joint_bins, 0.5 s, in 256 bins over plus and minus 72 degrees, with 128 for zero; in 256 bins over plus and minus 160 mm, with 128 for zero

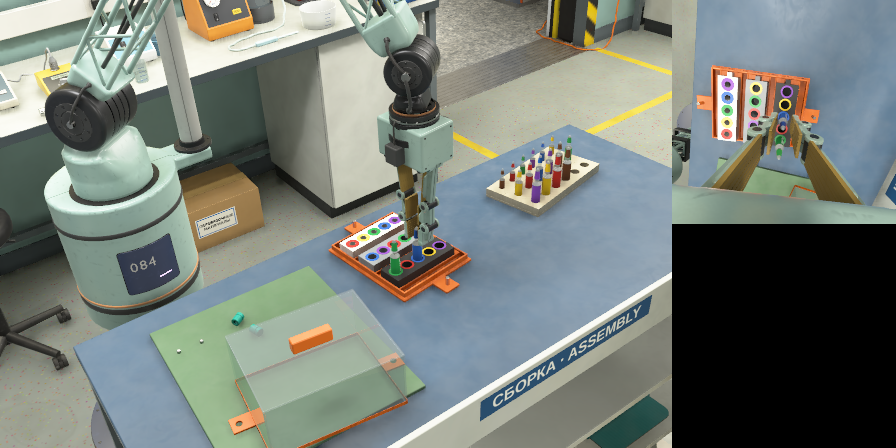R joints -39 35 116 0 29 -56, 559 431 104, 1 0 -100, 100 9 1, 26. Torso joints 146. Base. Camera 1498 -285 930, -72 41 -56, 54 83 -9

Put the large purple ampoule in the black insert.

118 129 111 129 145 134 38 128 128 128 128
